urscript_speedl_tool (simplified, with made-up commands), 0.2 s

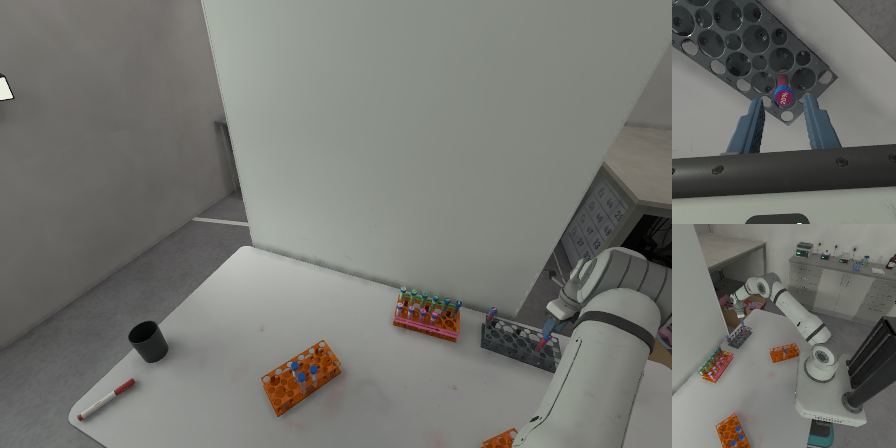R 641 742 520, 0 100 1, 94 -1 34, 36. Base. Camera 872, 0 57 82, 100 0 0

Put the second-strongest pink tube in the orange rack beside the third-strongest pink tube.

speedl(in_tool([-0.003, 0.000, 0.016, 0.00, 0.00, 0.00]), a=5)
rq_move(171)
set_base([0.000, 0.000, 0.00])
